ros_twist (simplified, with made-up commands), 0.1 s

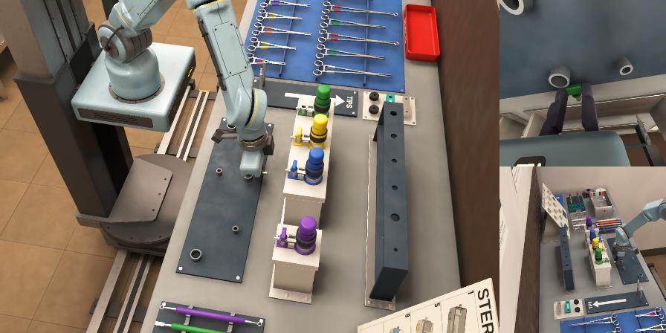R 489 -305 21, 16 0 -99, -4 100 0, 23. Base. Camera 607 -1026 917, -12 62 -77, 98 19 0

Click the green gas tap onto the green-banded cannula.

twist: {linear: {x: 0.010, y: 0.008, z: 0.118}, angular: {x: 0.24, y: -0.46, z: -1.00}}
gripper: {position: 0.000}
cmd_vel: {linear: {x: 0.000, y: 0.000}, angular: {z: 0.00}}
